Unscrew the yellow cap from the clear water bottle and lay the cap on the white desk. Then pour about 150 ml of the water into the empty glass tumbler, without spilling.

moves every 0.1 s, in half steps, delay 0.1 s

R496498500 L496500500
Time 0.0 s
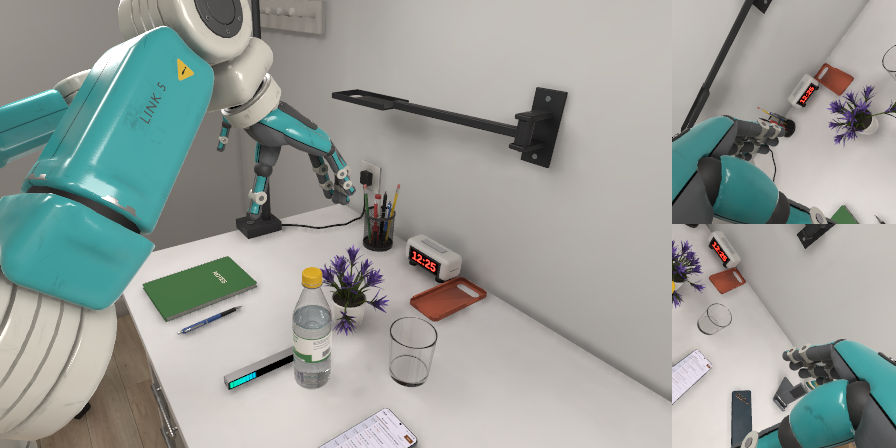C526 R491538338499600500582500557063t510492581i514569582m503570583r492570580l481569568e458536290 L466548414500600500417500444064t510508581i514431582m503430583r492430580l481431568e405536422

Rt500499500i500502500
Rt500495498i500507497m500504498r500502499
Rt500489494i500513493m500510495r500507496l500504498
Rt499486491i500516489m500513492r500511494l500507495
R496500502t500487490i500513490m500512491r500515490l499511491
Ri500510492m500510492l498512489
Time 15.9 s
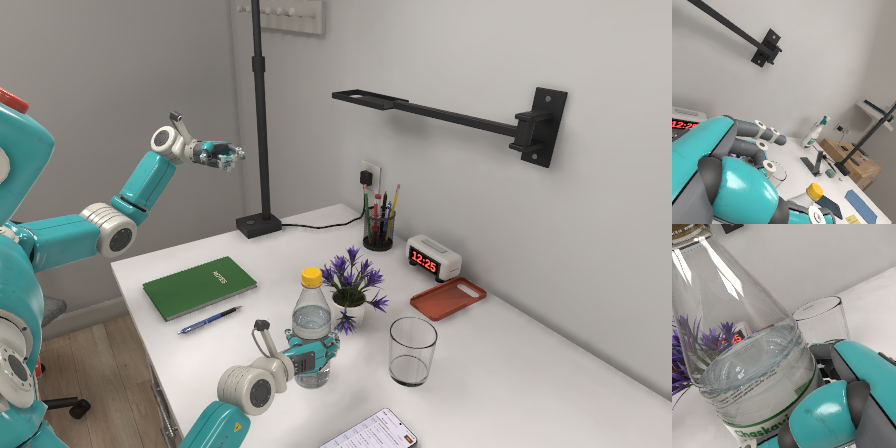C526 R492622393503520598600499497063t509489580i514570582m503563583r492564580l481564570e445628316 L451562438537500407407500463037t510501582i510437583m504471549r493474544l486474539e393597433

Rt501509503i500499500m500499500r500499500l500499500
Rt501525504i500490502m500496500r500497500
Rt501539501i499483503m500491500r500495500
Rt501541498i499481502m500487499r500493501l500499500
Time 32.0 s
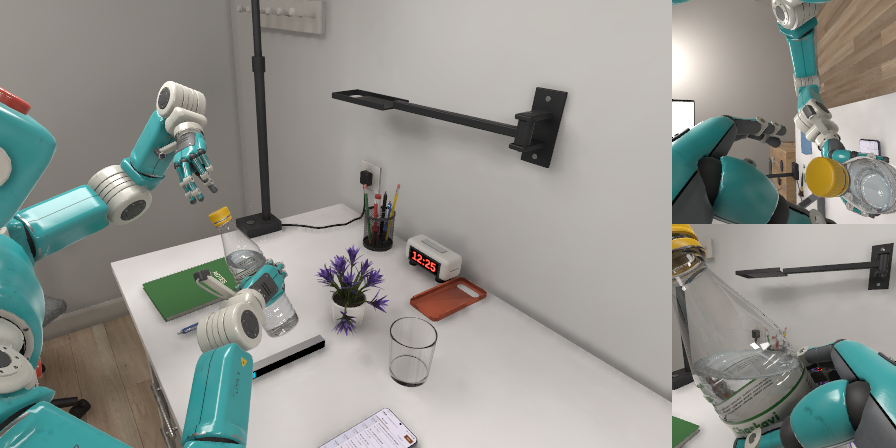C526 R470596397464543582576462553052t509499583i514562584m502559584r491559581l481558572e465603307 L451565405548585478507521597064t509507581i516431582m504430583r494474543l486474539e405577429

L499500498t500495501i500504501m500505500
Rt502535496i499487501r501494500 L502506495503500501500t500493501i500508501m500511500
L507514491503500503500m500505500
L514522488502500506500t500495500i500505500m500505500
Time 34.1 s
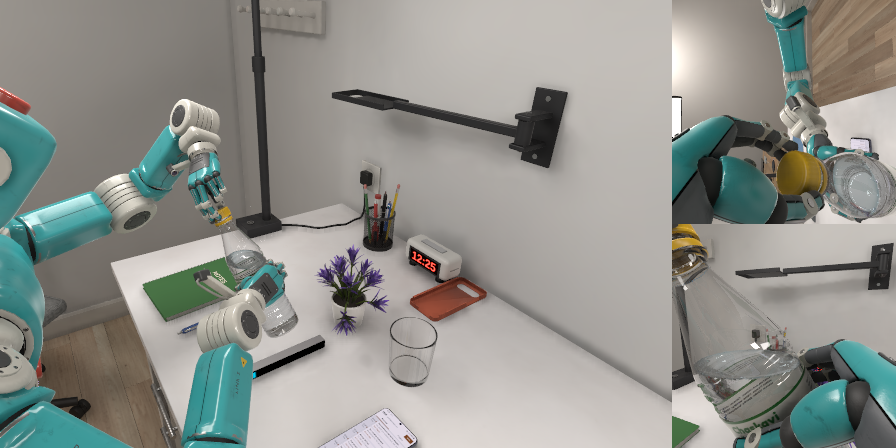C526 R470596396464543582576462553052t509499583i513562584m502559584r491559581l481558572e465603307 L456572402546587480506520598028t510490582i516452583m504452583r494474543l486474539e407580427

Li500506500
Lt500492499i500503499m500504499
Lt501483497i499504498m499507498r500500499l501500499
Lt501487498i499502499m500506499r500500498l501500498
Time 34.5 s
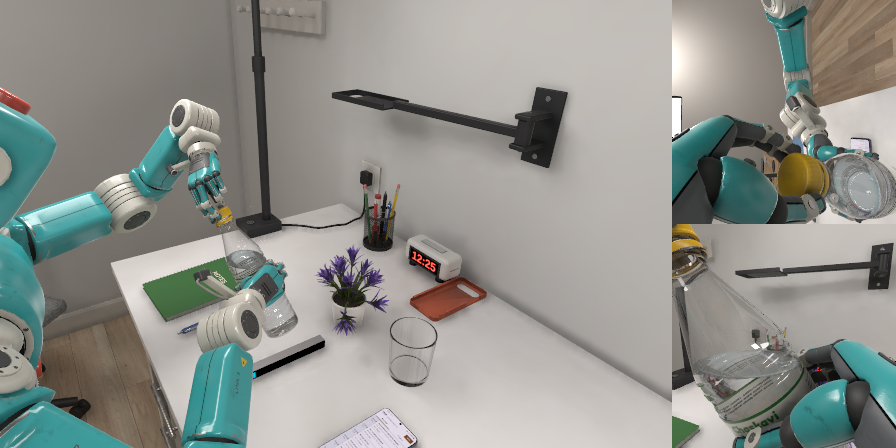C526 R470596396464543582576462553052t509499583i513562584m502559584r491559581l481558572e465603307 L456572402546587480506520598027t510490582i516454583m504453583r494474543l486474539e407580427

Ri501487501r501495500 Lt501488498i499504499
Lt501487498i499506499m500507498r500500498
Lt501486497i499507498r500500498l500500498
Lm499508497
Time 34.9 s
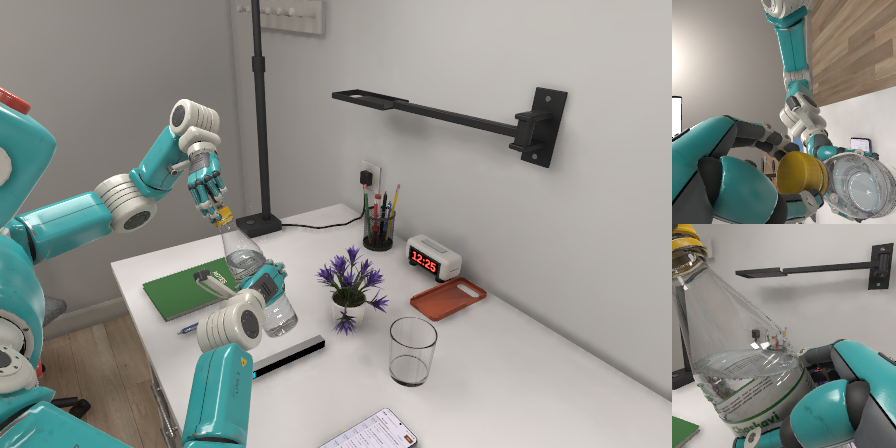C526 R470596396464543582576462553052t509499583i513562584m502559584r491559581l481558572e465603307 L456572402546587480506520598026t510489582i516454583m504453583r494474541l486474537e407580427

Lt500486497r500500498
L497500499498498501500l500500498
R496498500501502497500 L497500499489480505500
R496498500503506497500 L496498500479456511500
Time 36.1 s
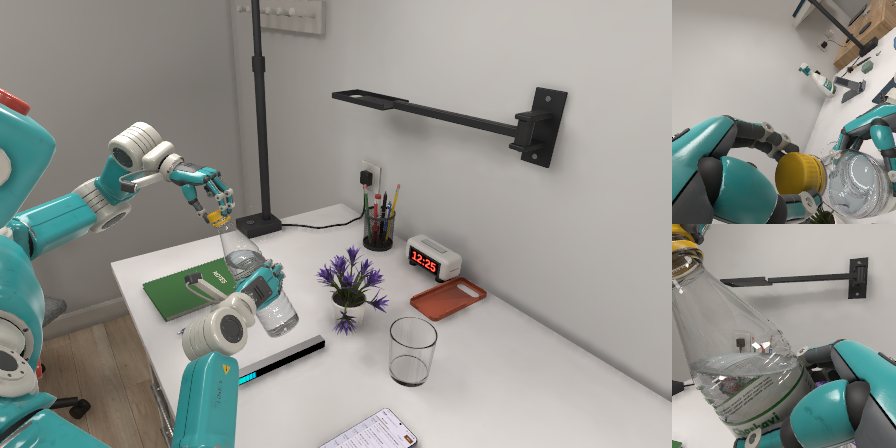C526 R469596397476539589580457541052t508499583i514561584m503559584r492559581l481558572e461610308 L456572402545587480412547502026t509489582i515454583m504453582r494473538l486473534e391583436

R497498497506508498500 L497496499451406522500
R498498496504510498500 L497496499450406520500
R499498498504510498500e494508507 L497498497450406520500t502484496i500507498m500509497r499499499l500499499e547454472
R497498499506508498500 L497498497450406520500t502482496i499508498m500510497e530434473
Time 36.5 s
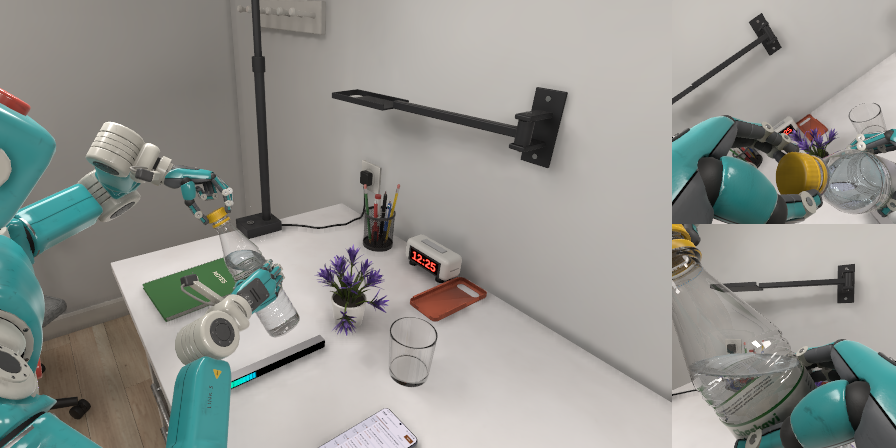C526 R469596396481537591582455535052t508499583i514561584m503559584r492559581l481558572e459613309 L456572402545587480425525439026t510489582i515454583m504453582r494473538l486473534e398578433

R497498497506508498500 L497498499451408522500t502481496i499509498e518420469
R497498497504508498500e486520512 L496498500451408522500t502481495m500511496e512422465
R497498499504508498500 L496498500451406522500e509428459
R497498499504508498500t505535496i500488501r499495500 L496498500453406522500e508436456
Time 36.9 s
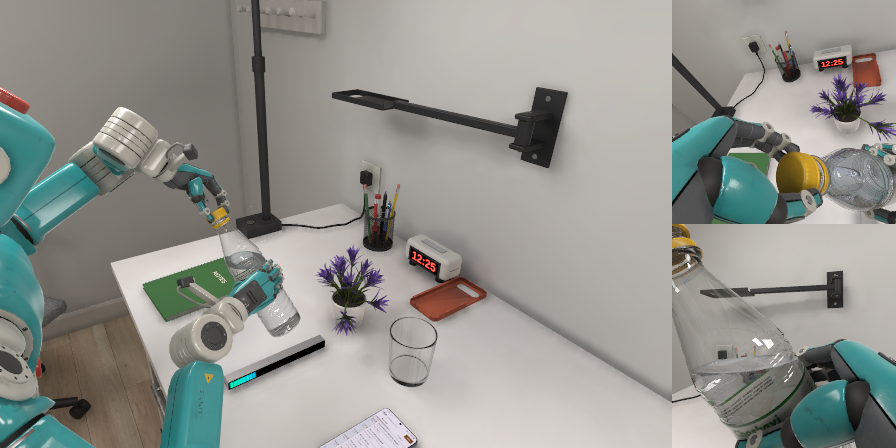C526 R470596396488533594583452528052t507499583i514561584m503559584r492560581l481558572e456618311 L455572402545587480490483402025t510488582i516454583m504453583r493472537l486472533e403558424

R496496500504508498500 L497498499452406520500e507444454
R496496500504508498500 L497498499452406520500e506452452
R497498499504510498500 L496498500452408520500t500482495e509462453
R497498499504508498500 L496498500454412519500e512474456
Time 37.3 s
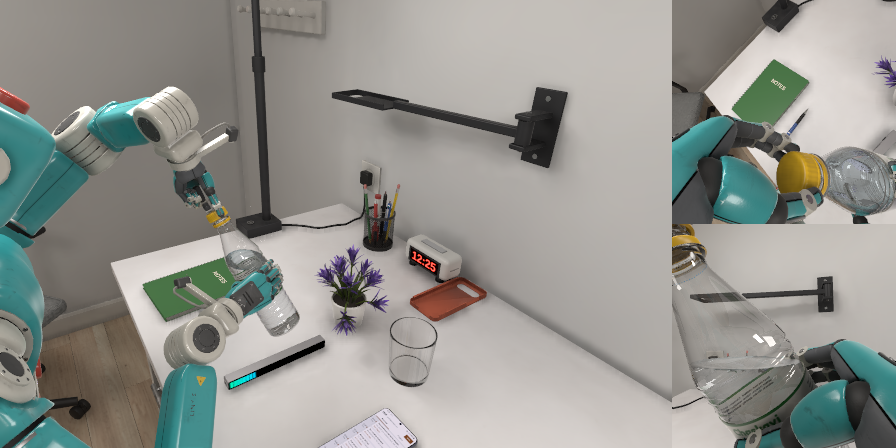C526 R470596396494531595584451521052t508499583i514562584m503559584r491559581l481558572e454621313 L456571402545587480556455430025t511489582i516454583m504453582r493472537l486472533e404547414

R496498500502506499500 L496498500469442513500
L496500500487478505500
L496502500t499487497i499506498m500508497
hold
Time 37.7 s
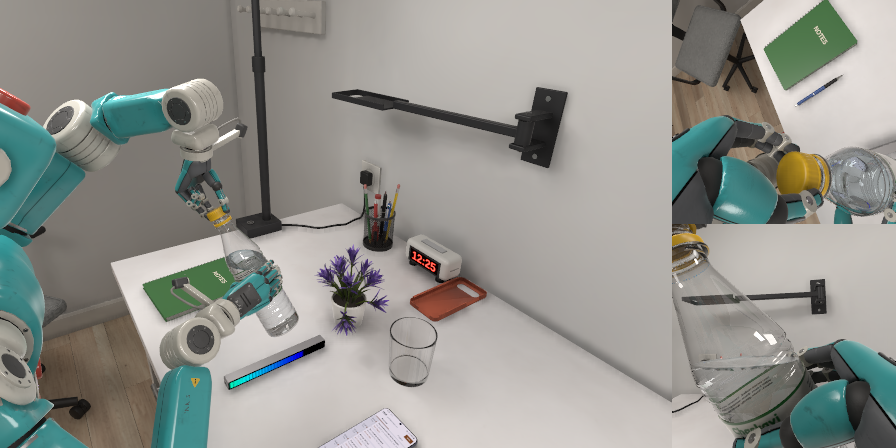C526 R470596396497530595585450518052t509499583i514562584m503559584r491559581l481558572e453622313 L456571402545587480574451454025t510489582i515455583m504454582r493472537l486472533e405546411

hold
Li500505499m500507498
hold
R496498502
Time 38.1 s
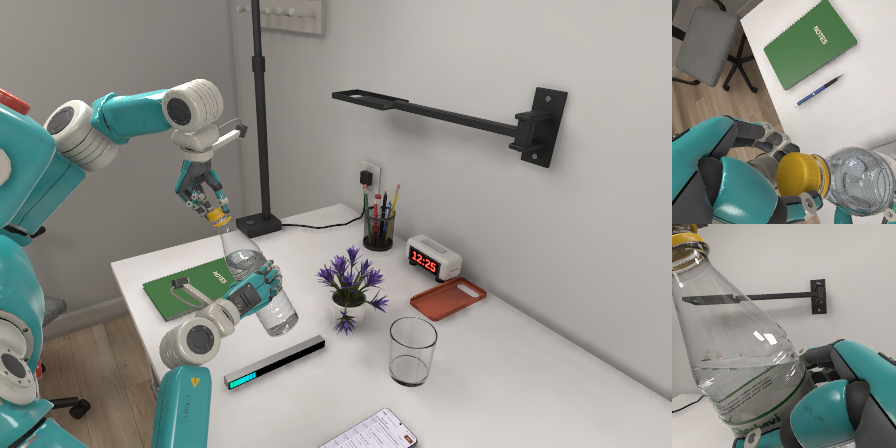C526 R469596396497530595585450518052t509499583i514562584m503559584r491559581l481558572e453622313 L456571402545587480574451454026t509490582i516455583m505454582r493472537l486472533e405546411

R496498502499500498500
hold
Rt504535496m500487498r501495500
hold
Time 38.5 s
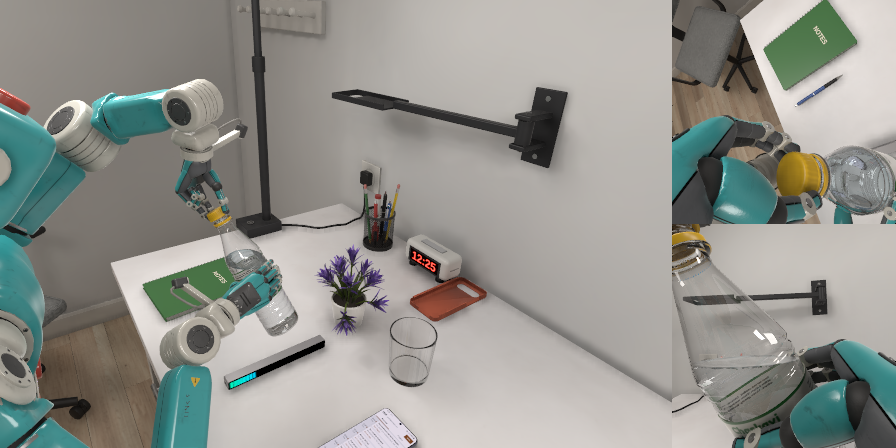C526 R469596396497530595584450519052t510499583i514562584m503559584r491559582l481558572e453622314 L456571402545587480574451454026t509489582i516455583m505453583r493472537l486472533e405546411

L496498500e502496495
L494494500e500492494
L492492501t502486498m499508497e500494494
L492492501e500496494
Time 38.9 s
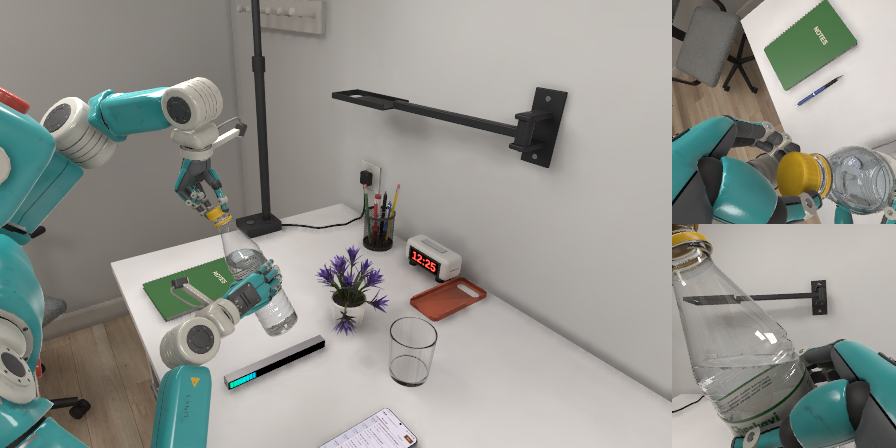C526 R469596396497530595584450519052t511499583i514562584m502559584r491559582l481558572e452622314 L455570402545587480574451454026t509489582i516455583m505453583r493472537l486472533e404544410

R497498499500500500500 L492492501e500496494
Rt501535496 L492490501e500494494
L492492501e500496496
hold
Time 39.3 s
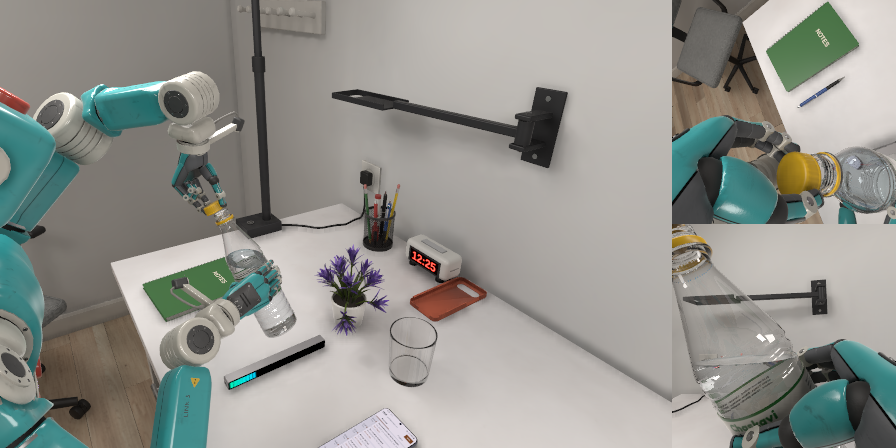C526 R469596396497530595584450519052t511499583i514562584m502559584r491559582l481558572e452622313 L454569403545587480574451454026t510489582i516455583m504454582r493472537l486472533e403542409

hold
hold
Rt500535496r501496500 L497500499520538490500
L497500499542578481500
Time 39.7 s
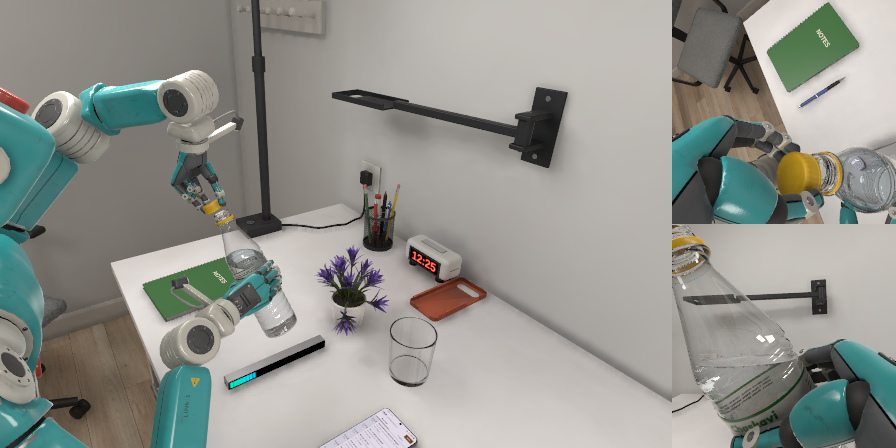C526 R469596396497530595585450519052t510499583i514562584m502559584r491559582l481558572e452622313 L454569403545587480567452444026t510489582i516455583m504454582r493472537l486472533e402542409

L496498500549594478500
L496498500549596478500t500484497i498506499m500509497
L496500500549596478500t500482496i498507498m500510496e455502532
L494496500547588478500t500481496i499508498m500511496
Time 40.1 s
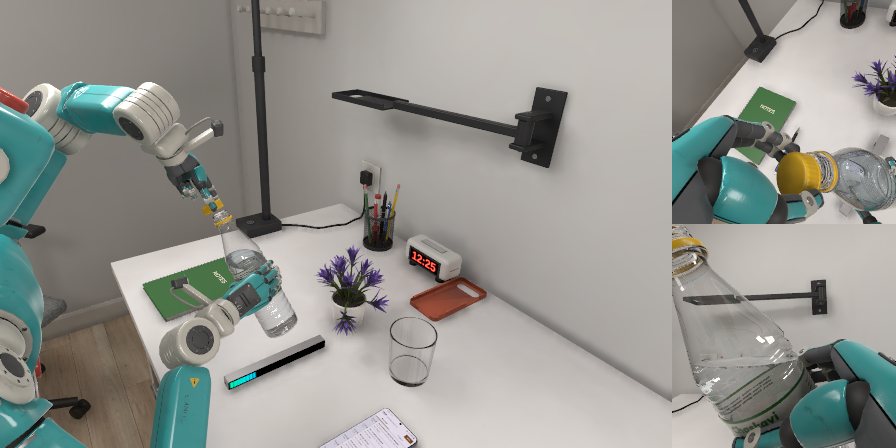C526 R469596396497530595584450519052t510499583i514562584m502559584r491559582l481558572e452622313 L454569403545587480513471405026t510489582i516454583m504454582r493472537l486472533e395541414

L483482505531560487500
R497496499 L474468511514530497500t501481495
Rt500535496r501495500 L470474512508522503500
L470490512509528505500
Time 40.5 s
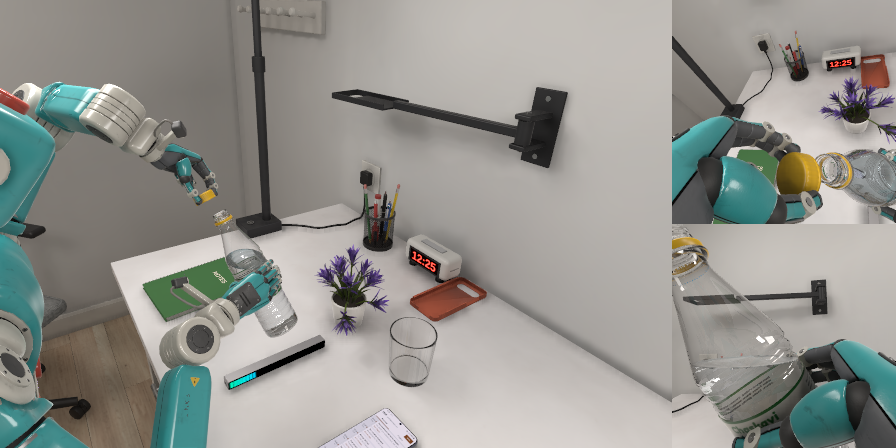C526 R469596396497530595584450519052t510499583i514562584m502559584r491559582l481558572e453622314 L451564404544587479473491404025t509489582i516455583m505454582r493472537l486472533e385542419

L472498511511532506500
L472502511513532505500
L476508510513532505500t503481496
L480516510511534506500
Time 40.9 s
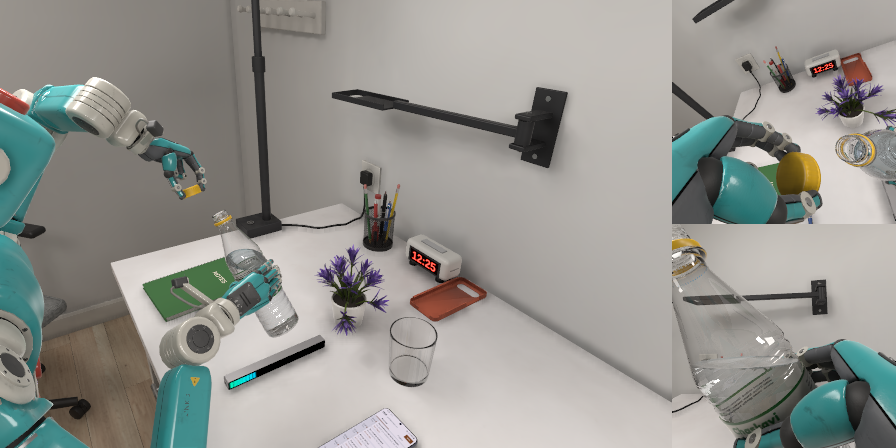C526 R469596396497530595584450519052t509499583i514562584m502559584r491559582l481558572e453622314 L445565407535591478452497412025t509489582i516455583m505454582r493472537l486472533e379545424

L489526509511534506500
L495538509511534506500e490524519
L503552507510532504500
L509562507512532504500
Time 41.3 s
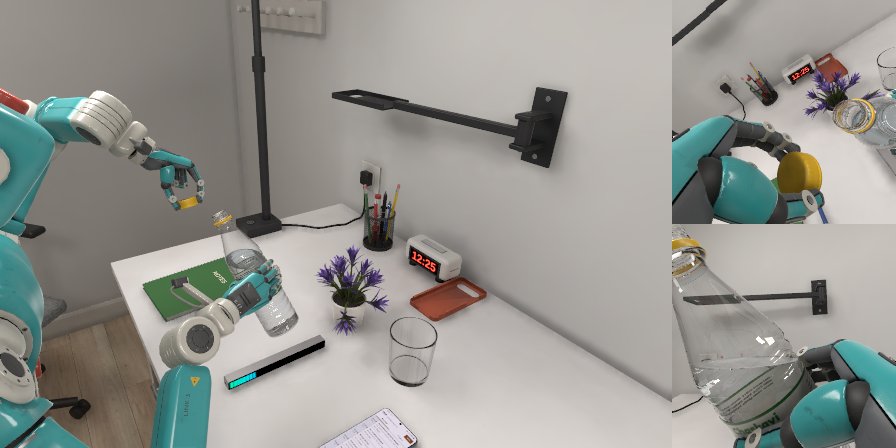C526 R469596396497530595584450519052t509499583i514562584m502559584r491559582l481558572e453622314 L443573410525594478429502429025t511489582i516455583m505454582r493472537l486472533e375551429

L512566508513534505500
L512568508513534505500
L514568507511534506500
L514568507511532506500
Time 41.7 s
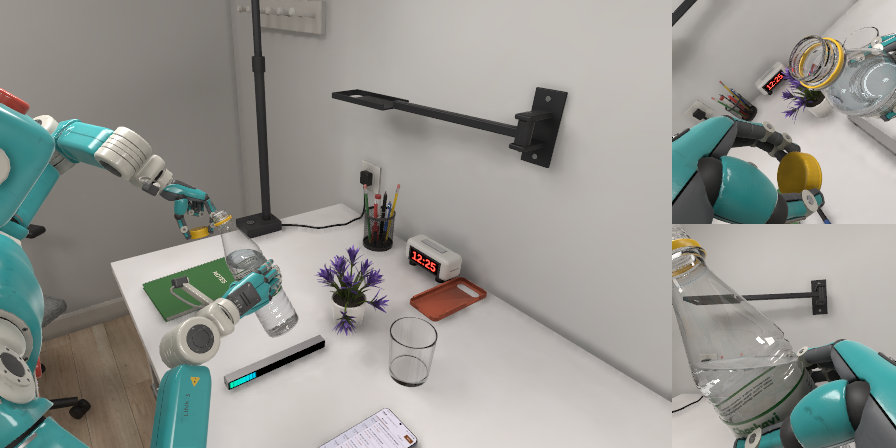C526 R469596397497530595584450519052t509499583i514562584m502559584r491559582l481558572e453622314 L446588412515597482414504450025t511489582i516455583m505454582r493472537l486472533e377559433

L514568507512532504500e515524509
L514568507512534504500
L512568508513534505500
L512570508511532506500
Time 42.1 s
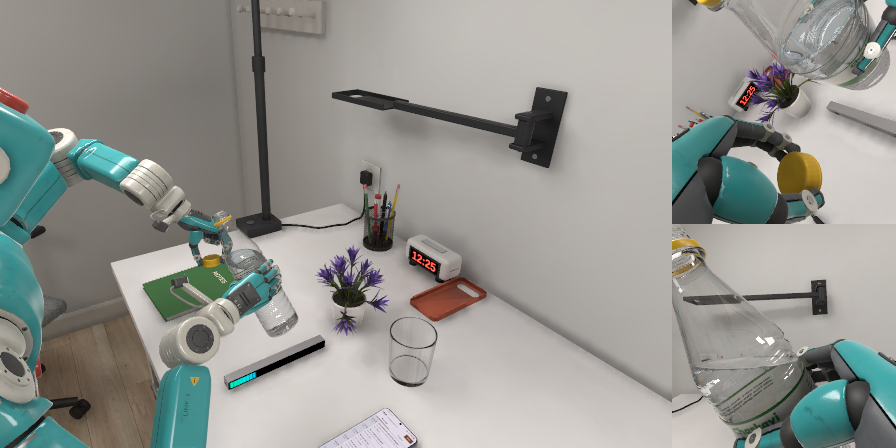C526 R469596396497530595584450519052t509499583i514562584m502559584r491559582l481558572e452622314 L449603414508599488404504473025t511489582i516455583m505454582r493472537l486472533e380564435

Rt502535496 L513570505510532504500
L513570505512534504500
L511576506513532505500
L511584506510530504500
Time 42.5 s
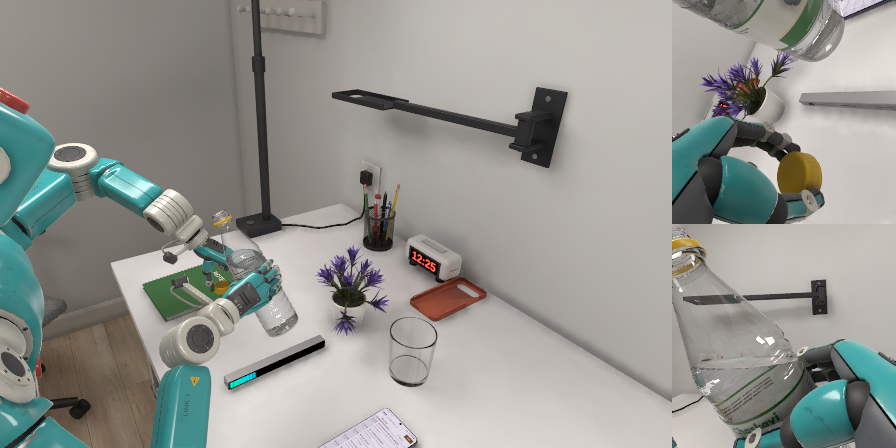C526 R469596397497530595584450519052t509499583i514562584m502559584r491559582l481558572e452622314 L452617416503600494400502495025t511489582i516455583m505454582r493472537l486472533e383569436

L508584503508522503500e533534497
L503578503505514502500e528530495
L500564500503508501500t500480495
L499550498
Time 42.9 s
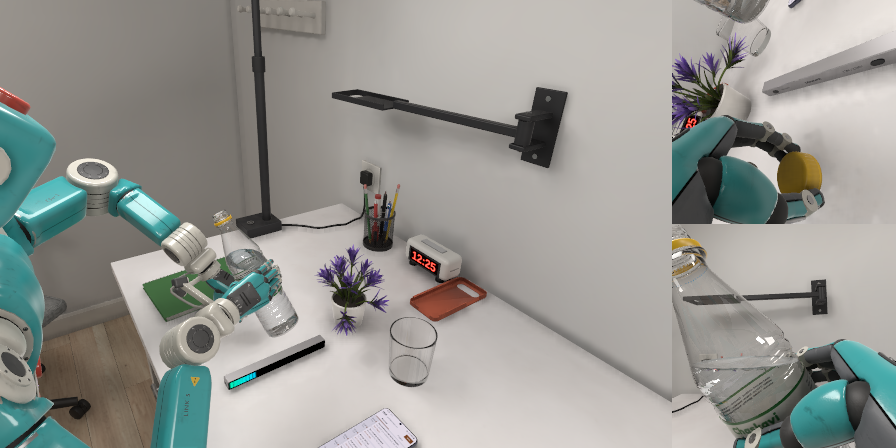C526 R469596396497530595584450519052t509499583i514562584m502559584r491559582l481558572e452622314 L454636417499600499400500510025t511489582i516455583m505454582r493472537l486472533e390578436

L498534496
L498522496
hold
L497502499502500499500
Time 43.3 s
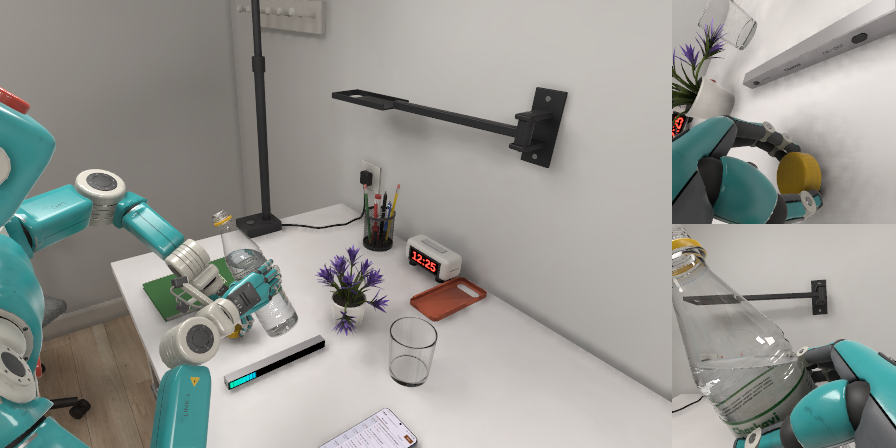C526 R469596396497530595584450519052t509499583i514562584m502559584r491559582l481558572e452622314 L454641417499600499401500510025t509489582i516455583m505454582r493472537l486472533e391582436

Lt503481495m499511495
L497498497
hold
Rt503535496i499487501r500495500
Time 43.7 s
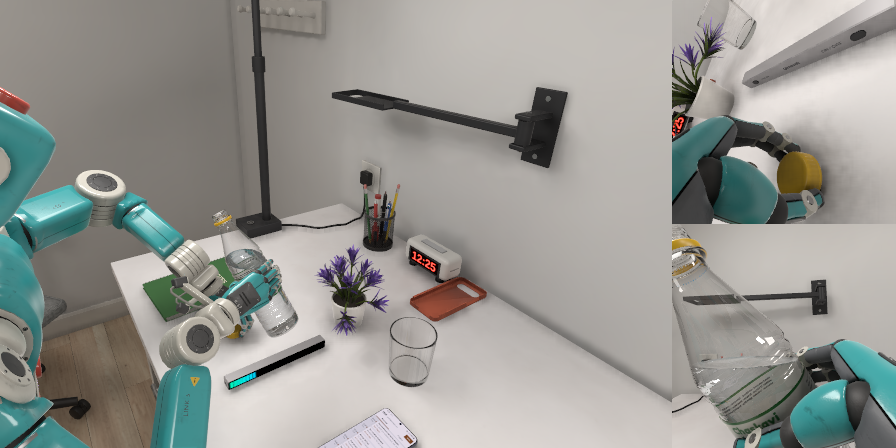C526 R469596396497530595584450519052t509499583i514562584m502559584r491559582l481558572e452622314 L454641417500600500401500510025t511489582i516455583m505454582r493472537l486472533e391582436

L498502496
L499506498
L497508499t500481495
L497508497
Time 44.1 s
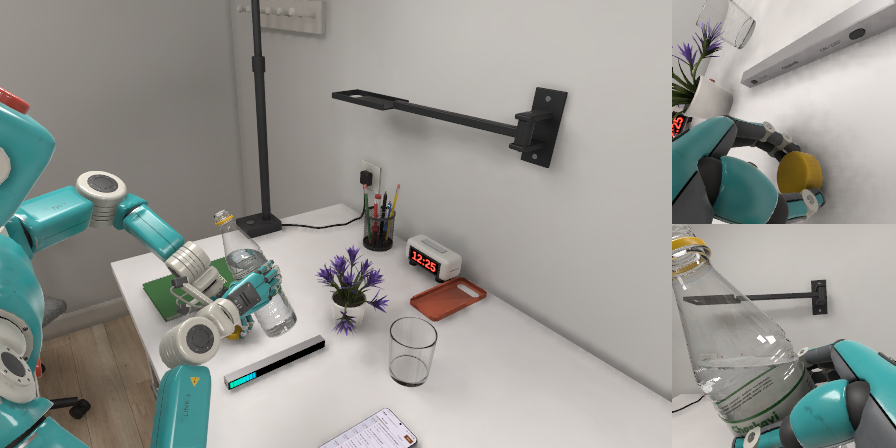C526 R469596396497530595584450519052t510499583i512562584m502559584r491559582l481558572e452622314 L454642417500600500401500510025t511489582i516455583m505454582r493472537l486472533e391582436

L497508497
L497508499
L497498497
hold
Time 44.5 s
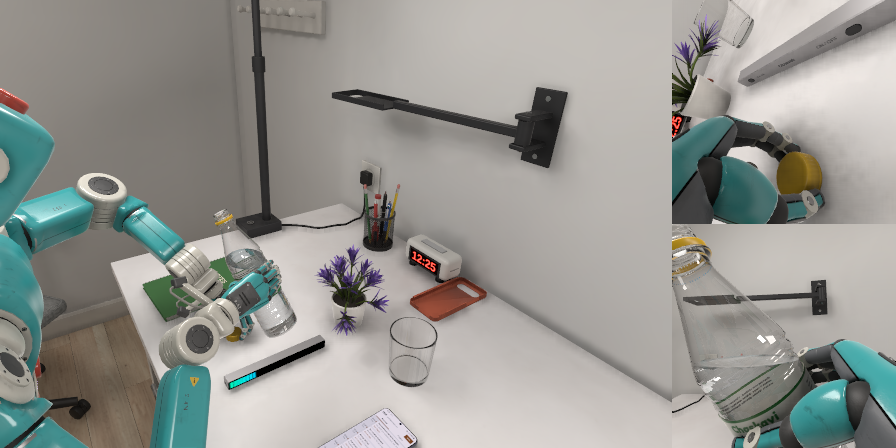C526 R469596396497530595584450519052t510499583i512562584m502559584r491559582l481558572e452622314 L454643417500600500401500510025t511490582i516455583m505454582r493472537l486472533e391583436

Rt500535496i501487501
L497500499
hold
hold
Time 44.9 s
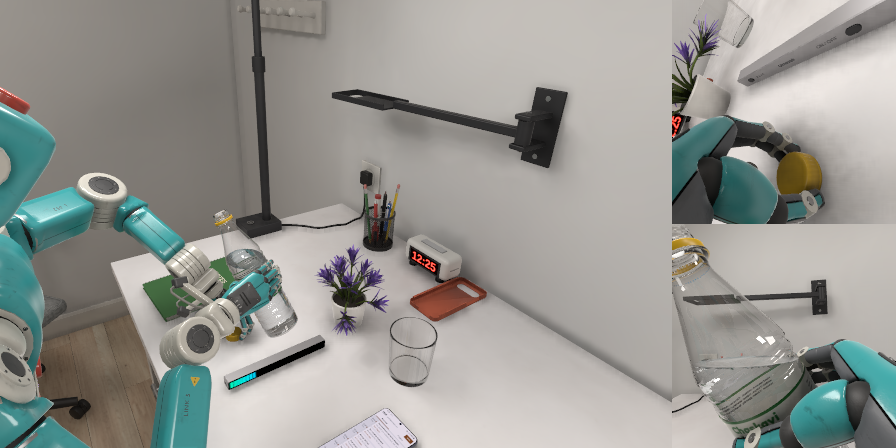C526 R469596396497530595584450519052t509499583i513562584m502559584r491559582l481558572e452622314 L454643417500600500401500510025t511490582i516455583m505454582r493472537l486472533e391583436

Lt500484497i499505499m499508497
Lt500494499i500502499m500503499
Lt500501500i500499500m500499500
Lt500503500i500497500m500497500
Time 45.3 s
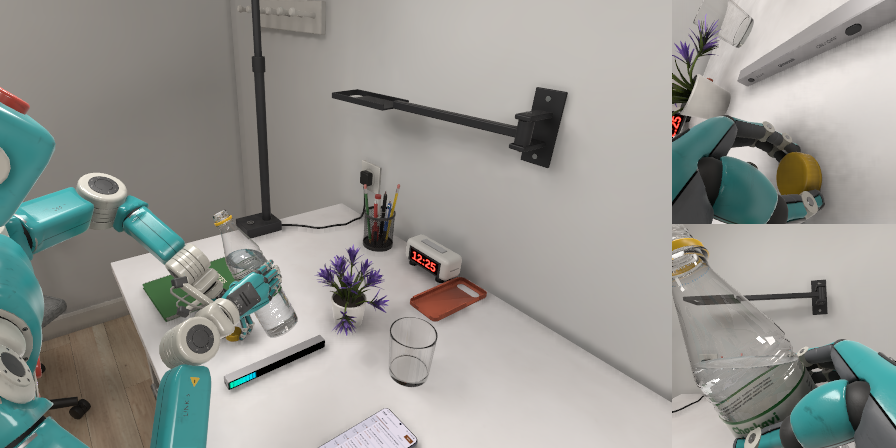C526 R469596396497530595584450519052t509499583i513562584m502559584r491559582l481558572e452622314 L454643417500600500400500510027t510491582i516455582m505454582r493472537l486472533e391583436

Lt500505500i500495500m500495500
Lt500508500i500486500m500489500r500501502l500500501
Lt500505500i499485500r500501504l500501503
Lt500502500i499486500m499494501r500501504l501502504
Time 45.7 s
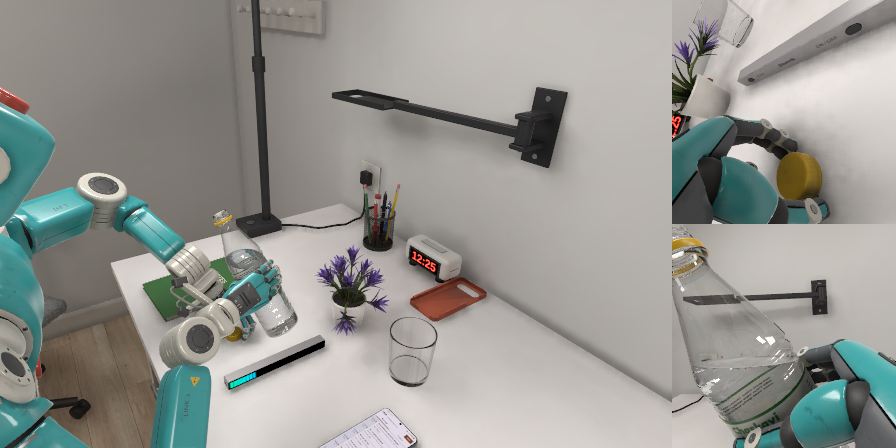C526 R469596396497530595584450519052t509499583i513562584m502559584r491559582l481558572e452622314 L454643417500600500401500510040t510497582i516447583m505446582r493473538l486472534e391583436

R499498498 L499498498t500499500i499492499r500500502l500501502
R511498495499504498500 L498484496i500501500r500500501l500500501
R527500491497510499500 L497470497t500499500i500505500m500499500r500500501l500500501
R545502488495518498500 L497450499499500498500l500500502
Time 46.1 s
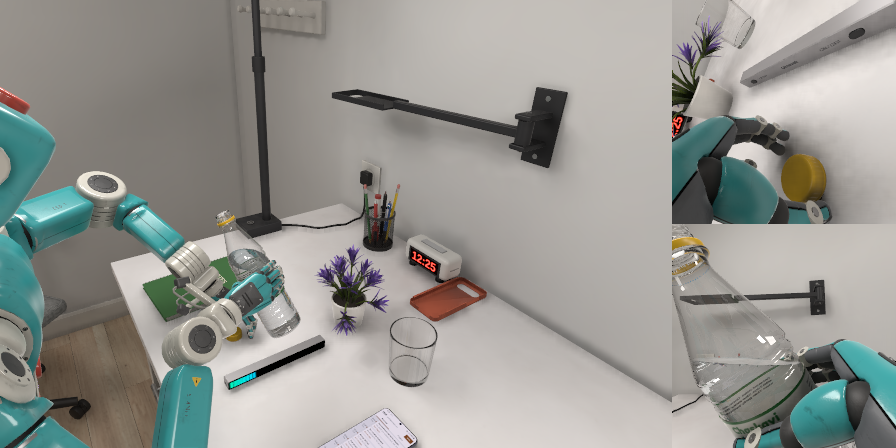C526 R472596396500531595585450516052t509499583i513562584m502559584r491559582l481558572e453622313 L454640417500600500400500510046t510497582i515439582m504442583r493473541l486473537e391581436

R559502485492524497500 L497434497498500496500r500500501l500500501
R573504483490528497500 L498420496500500494500r500500501l500500501
R585506480490532497500 L500410496500500494500r500500501
R589508479490534496500 L507406491498500490500r500500501e491456495
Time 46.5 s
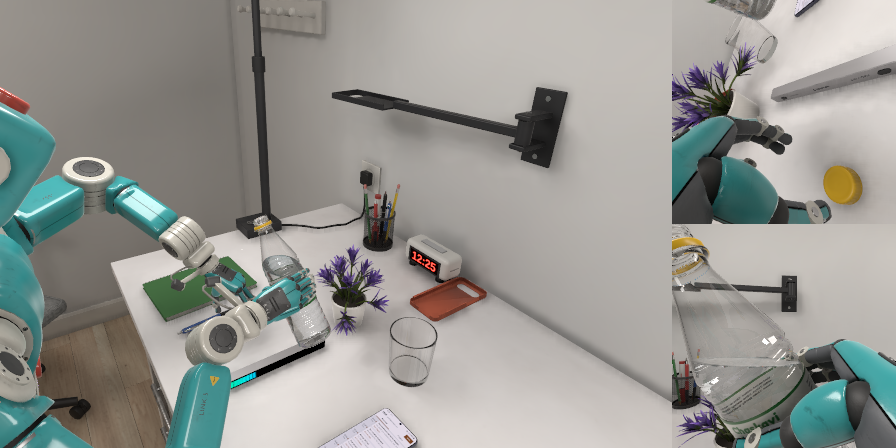C526 R488598393519537591586449502052t509499583i513562584m502559584r491559582l481558572e455620314 L454624417504600499401504510045t510497582i515442583m504442583r493473542l485474538e386574436

R590508476490536496500 L515408483497500486500r500500501
R587512471490536496500 L521418476497500482500
R585514465490534496500e511488515 L522432474496500480500l501501501
R583518460490534496500e512488513 L522448474497500482500
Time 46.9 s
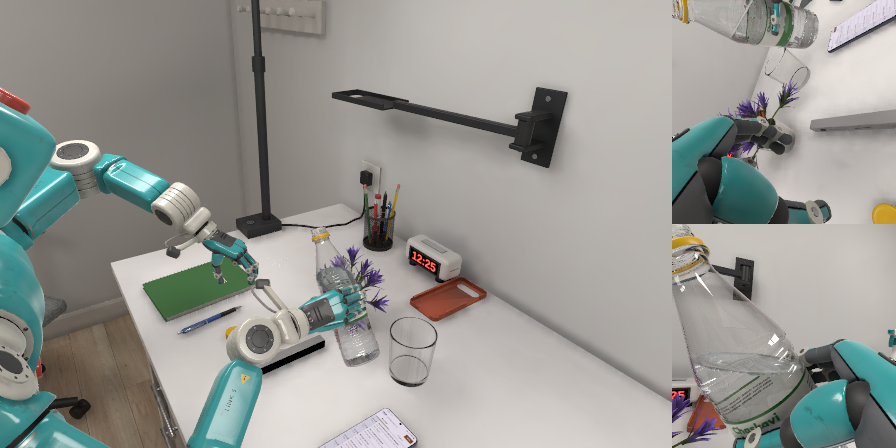C526 R506601388540542582583446487052t509499583i513562584m502559584r491559582l481558572e456619317 L458608414514599497401514510045t510497582i515442583m504442583r493473543l485474538e385568435

R582522453490536496500e509492516 L521462476498500484500
R579524450490536496500e506494521 L515474483497500488500
R577526451488534496500e508490525 L509484490499500492500
R569528452483530496500e511488526 L502492495498500496500
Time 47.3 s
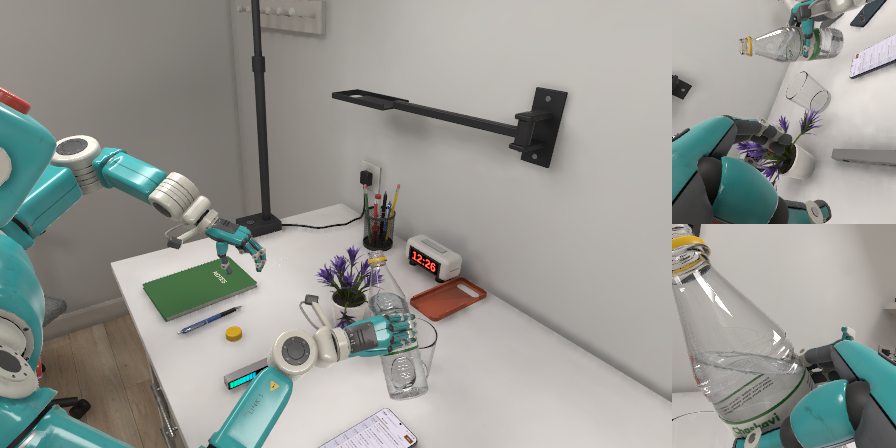C526 R527607377562547563575442469052t509499583i513562584m502559584r491559582l481558572e458617321 L463600409524597495404525509045t510497582i515442583m504442583r493473543l486475539e387565434

R560528456478526494500e512486525
R543524463471520492500
R525522470467512494500
R509518479468506496500
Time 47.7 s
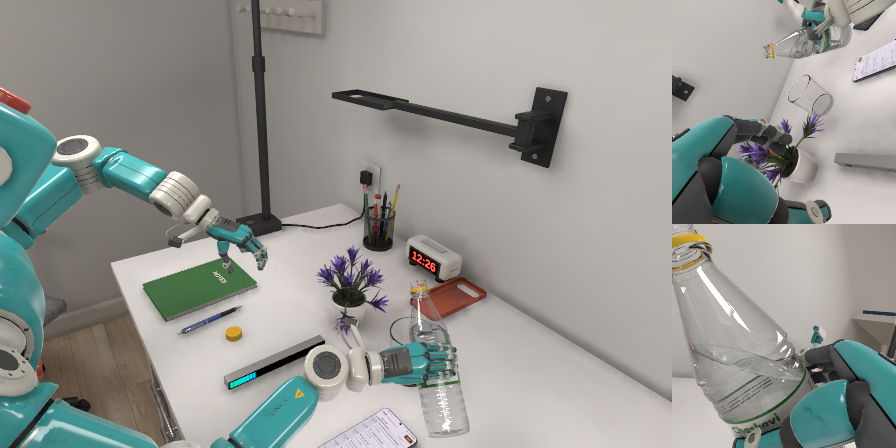C526 R538614368572554543568433471052t509499583i513561584m502559584r491559582l481558572e460615323 L463600409525597495404525509045t510497582i515442583m504442583r493473543l486475539e388565434

R500514485472502494500t499535496r501495500
R496512491477500496500
R495508493480500498500
R495504493484500498500
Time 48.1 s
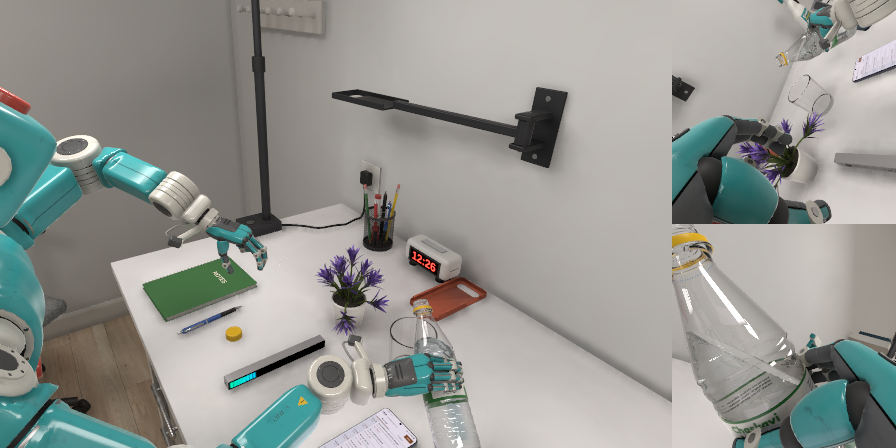C526 R538617366574559532566427483052t509499583i513561584m502559584r491559582l481558572e460615322 L463600409525597495404525509045t510497582i515442583m504442583r493473543l486475539e387565434

R496500495491500499500
R497498497496500500500
hold
hold
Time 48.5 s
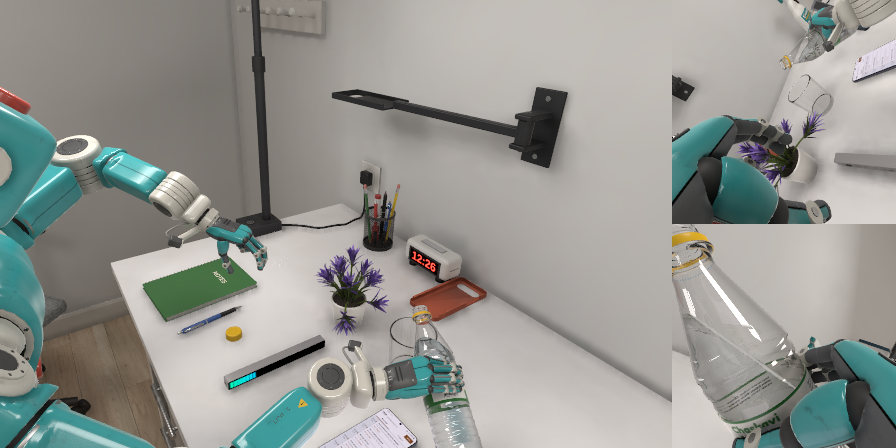C526 R538618365574560530566426486052t509499583i513561584m502559584r491559582l481558572e460614321 L463600409525597495404525509045t510497582i515442583m504442583r493473543l486475539e387565434

R496496500
hold
R496500500495500498500
R497508497484500498500
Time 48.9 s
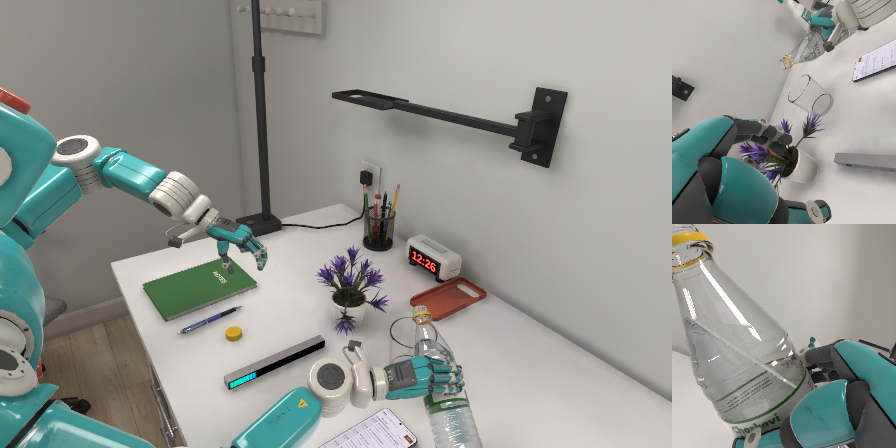C526 R538618365575560529565425487052t509499583i513561584m502559584r491559582l481558572e460614321 L463600409525597495404525509045t510497582i515442583m504442583r493473543l486475539e388565434

R497510497475502497500
R497500497471502497500
R495490498472502496500t503540493i500483500m501488497r501499499l501499500
R496486500475500497500
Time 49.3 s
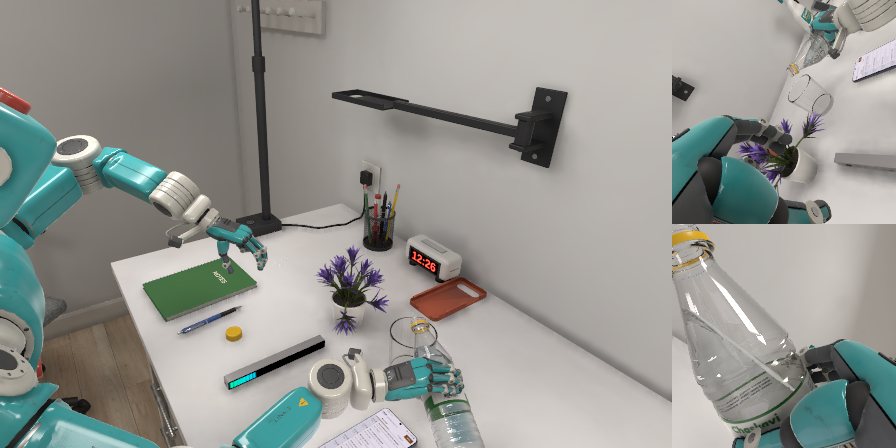C526 R539620365576563518564423499052t509499583i513561584m502559584r491559582l481558572e461614321 L463600409525597495404525509045t510497582i515442583m504442583r493473543l486475539e388565434

R494486502480500498500
R496486500484500498500t501540492i500483500r500496499
R496490500490500497500
R495492498493500499500
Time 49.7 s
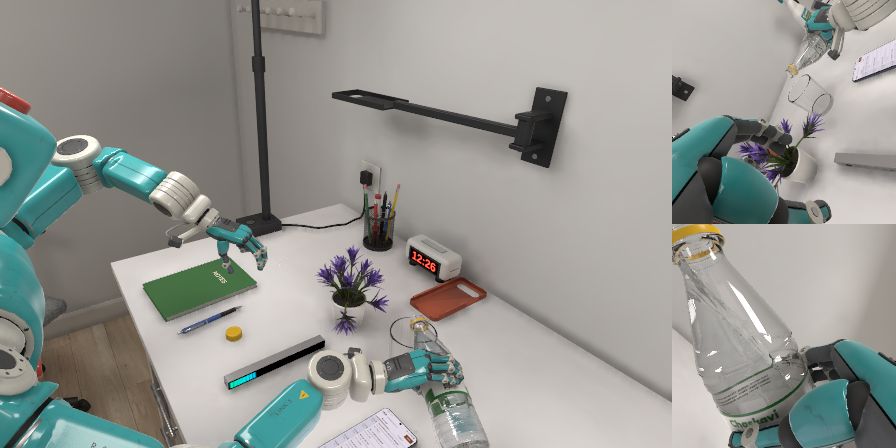C526 R539618365577563509563423510051t513500583i513561584m503560583r492559580l482557572e462612321 L463600409525597495404525509045t510497582i515442583m504442583r493473543l486475539e387565434

Rt500539492r500495500
R496494500497500499500
hold
hold
